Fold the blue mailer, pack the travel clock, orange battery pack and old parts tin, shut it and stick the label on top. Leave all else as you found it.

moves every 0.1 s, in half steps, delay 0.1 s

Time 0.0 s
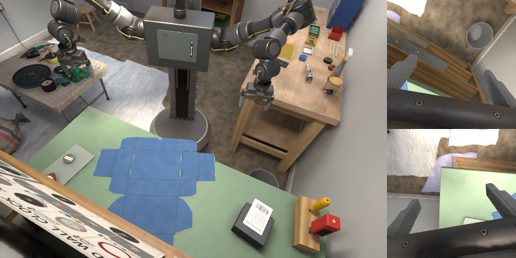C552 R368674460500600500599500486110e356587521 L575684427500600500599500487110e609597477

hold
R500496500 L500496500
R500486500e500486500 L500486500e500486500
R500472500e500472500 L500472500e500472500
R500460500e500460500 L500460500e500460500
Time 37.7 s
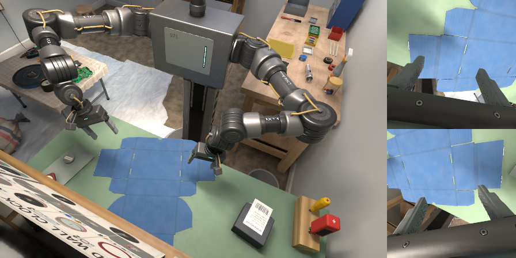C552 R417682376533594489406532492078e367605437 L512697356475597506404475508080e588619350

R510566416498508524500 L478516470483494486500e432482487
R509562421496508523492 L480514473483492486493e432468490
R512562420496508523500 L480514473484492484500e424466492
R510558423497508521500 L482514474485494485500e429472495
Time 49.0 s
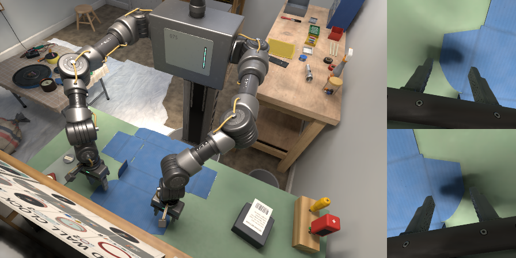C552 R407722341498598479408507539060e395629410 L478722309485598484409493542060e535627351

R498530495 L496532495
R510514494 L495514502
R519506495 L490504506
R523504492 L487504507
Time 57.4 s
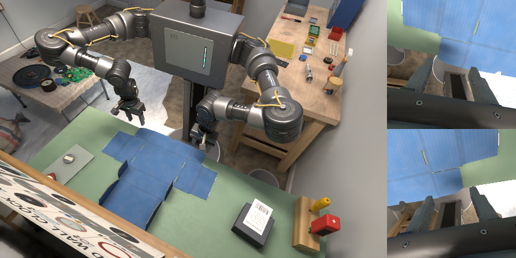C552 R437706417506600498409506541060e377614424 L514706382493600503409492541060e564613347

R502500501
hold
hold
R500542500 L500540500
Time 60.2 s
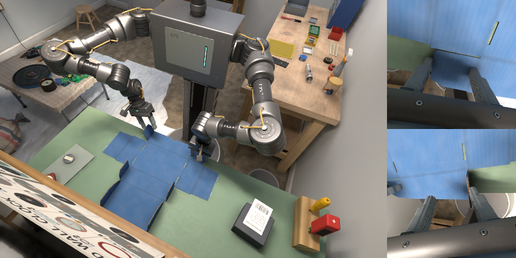C552 R455709410530591472414539533049e372630430 L514729382495600501409495542061e559634347

R531546485488500498487
R522538489
R520534493
R523538492498500499500
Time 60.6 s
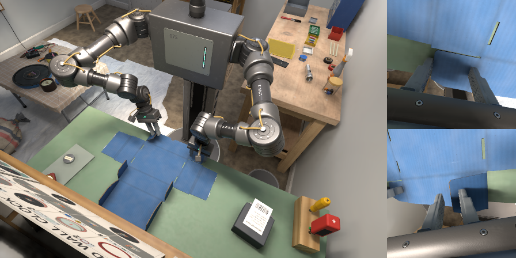C552 R461718406530589466414541530026e379639424 L512729383495600502409494542060e559634347

R521538491
R516534493
R506526497
R503516499
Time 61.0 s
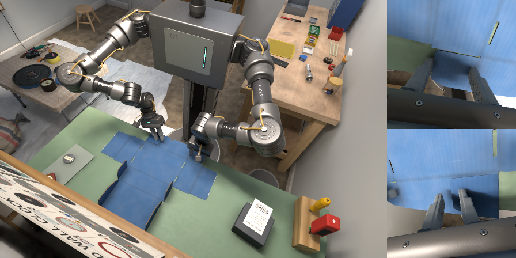C552 R465725405531589466414541530026e381648424 L512729383494600503409493542060e559634347

R503514499
L497502501
L492500502
L492494502502500501500
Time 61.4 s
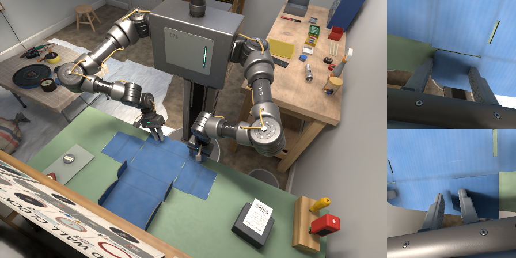C552 R465725405530589465414541530025e381649425 L512729383494600502409494542060e559634347

L492486502503500506500
L492476502508500518500
L489468503514500528500
L487462507517500535500
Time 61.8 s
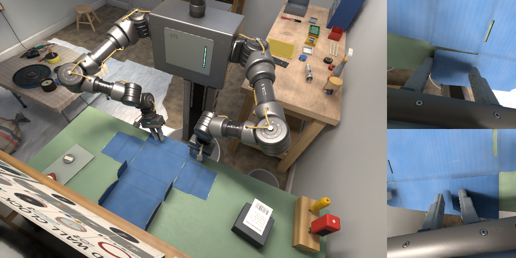C552 R465725405530589465414541530025e382649425 L512726383488599505410486541061e563633347

L483462506516500536500
L476464510514500537500
L468466512508500534500
L456470517500500525500
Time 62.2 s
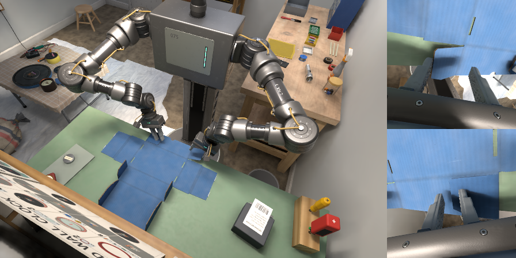C552 R465725405530589466414540530026e382648424 L510718384466593514416463539062e585633350

L445478522494500515500
L432484529492502510500e439504482
L424490531493502512496e428506485
L426506530492500514500
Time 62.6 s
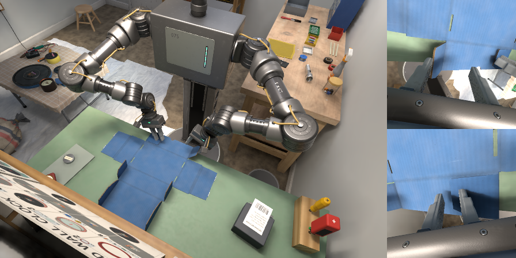C552 R465725405529589465413540530026e382648424 L504711387461592508418462542061e582630349

L437524527491500516480
L455540519491502513500
L470544513492500510487
L476532510
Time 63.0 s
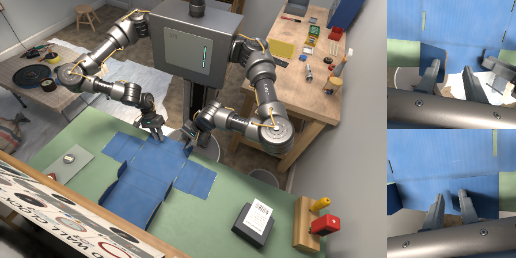C552 R464725405530589465414541530025e382649425 L493714392456590502421460546032e567633347

L478534511
L477540508
L481542505
L486536504
